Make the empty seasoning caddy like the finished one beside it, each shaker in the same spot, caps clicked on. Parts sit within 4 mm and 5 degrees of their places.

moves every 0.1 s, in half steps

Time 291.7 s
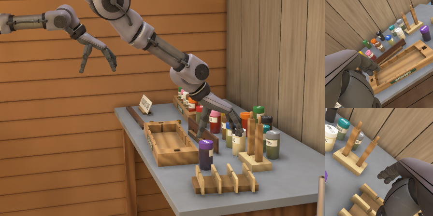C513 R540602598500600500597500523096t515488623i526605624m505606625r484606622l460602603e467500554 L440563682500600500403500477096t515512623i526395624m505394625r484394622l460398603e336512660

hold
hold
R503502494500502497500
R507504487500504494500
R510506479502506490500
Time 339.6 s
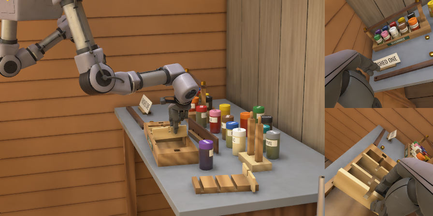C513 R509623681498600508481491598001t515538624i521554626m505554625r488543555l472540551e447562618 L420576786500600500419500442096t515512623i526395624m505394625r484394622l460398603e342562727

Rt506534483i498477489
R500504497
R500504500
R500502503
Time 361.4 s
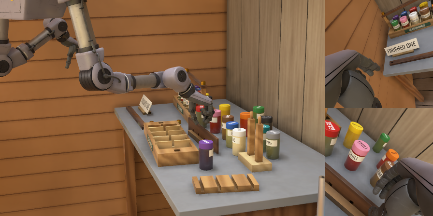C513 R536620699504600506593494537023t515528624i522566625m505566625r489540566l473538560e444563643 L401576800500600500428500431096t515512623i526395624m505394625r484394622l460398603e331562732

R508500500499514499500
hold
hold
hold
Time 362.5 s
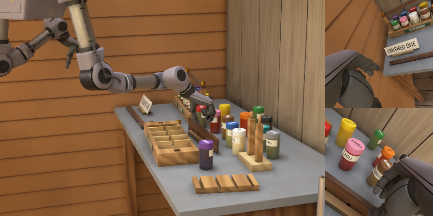C513 R537620699505600505595493532023t515528624i522566625m505566625r489540566l473538560e444564644 L401576800500600500428500431096t515512623i526395624m505394625r484394622l460398603e331562732

R500514500t500503500i500496500m500497500
R499530499t500504500i500495500m500496500
R499540499t500504500i499495500m500495500
R500540500t500504500i499495500m500495500
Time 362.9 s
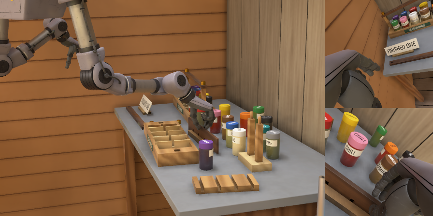C513 R537625699505600505595493532015t515531624i522561625m505562625r489540566l473538560e444564645 L400576800500600500428500431096t515512623i526395624m505394625r484394622l460398603e331562732

R500530503t500503500i499495500m500495500
R500518503t500504500i499494500m500495500
R501508501t500504500i499494500m500495500
Rt500502500i500497499m500495500
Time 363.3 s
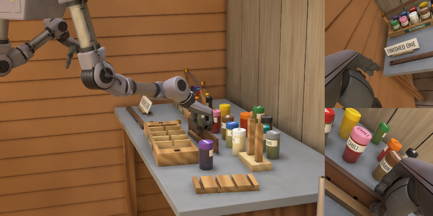C513 R537630699505600505595493532006t515535624i521556626m505556625r489540566l473538560e445563647 L401576800500600500428500431096t515512623i526395624m505394625r484394622l460398603e331562732

Rt500499500i500499499m500495500
R499502499t501514496i499491497m500495497r500500499l500500499
Rt503528488i499485494m500490493r500500497l500500497
Rt505537481i498481491m500486490
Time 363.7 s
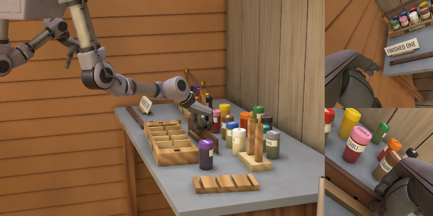C513 R537630699505600505595493532002t515536624i521554626m505553625r489540564l473538558e445563647 L401576800500600500428500431096t515512623i526395624m505394625r484394622l460398603e331562732

Rt505535482i498480491m500485491r500500497l500500498
Rr500500497l500500498
R500498500r500500497l500500498
R500492500r500500497l500500498
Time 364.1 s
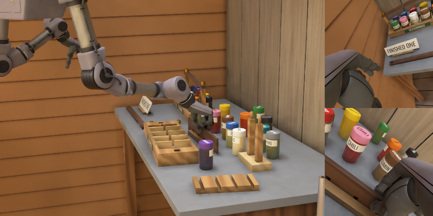C513 R537630699505600505595493532002t515537624i521554626m505554625r489540560l473538555e445563647 L401576800500600500428500431096t515512623i526395624m505394625r484394622l460398603e331562732

R500482500
R500464500i498479490r500501497l500501498
R496452499
R479446493501502501500
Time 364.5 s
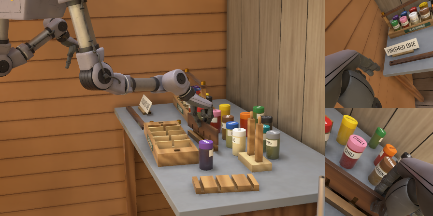C513 R536622699505600506595493532001t515537624i521554626m505554625r488541557l473539553e443564645 L401576800500600500428500431096t515512623i526395624m505394625r484394622l460398603e331562732

R459446486500506503500r500501499l500501498
R435456479500508500500
R418472473500508500500
R407486467501508501500r500501499l500501499
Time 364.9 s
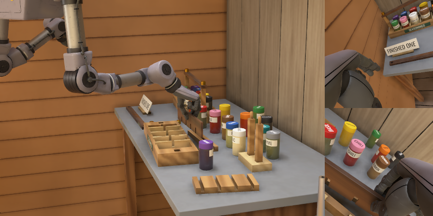C513 R522614694505600506596493526001t515537624i521554626m505554625r488542556l472540551e431565639 L400576800500600500428500431096t515512623i526395624m505394625r484394622l460398603e331562732

R409492468501508501500
R417500471501508501500
R430508476501508501500
R454512484
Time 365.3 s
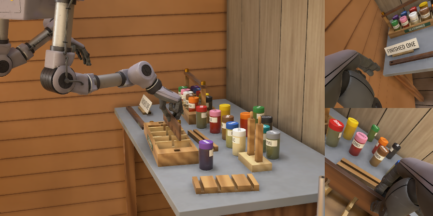C513 R505614688505600507598494520001t515537624i521554626m505554625r488543556l472540551e413563634 L400576800500600500428500431096t515512623i526395624m505394625r484394622l460398603e331562732

R475514491
R490508498
hold
R500500500
hold
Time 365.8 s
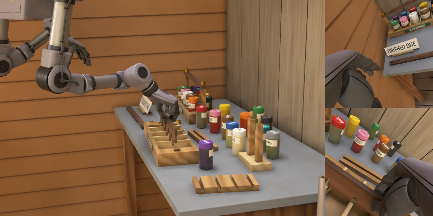C513 R503615688505600507598494520001t515537624i521554626m505554625r488543556l472540551e410562633 L401576800500600500428500431096t515512623i526395624m505394625r484394622l460398603e331562732

hold
R500504500503502500500
R501510499504502499500
R501512499506502497500
